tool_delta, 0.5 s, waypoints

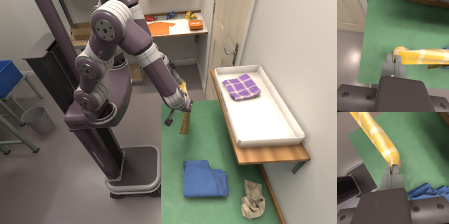R 29 602 578, 20 83 51, 93 -1 -36, 3. L 11 599 778, 56 83 -3, -3 -1 -100, 4. Base. Camera 1653, -5 73 68, 100 7 0

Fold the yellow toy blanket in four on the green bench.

R499475526499499501501 L472479508501500500502 B500500500
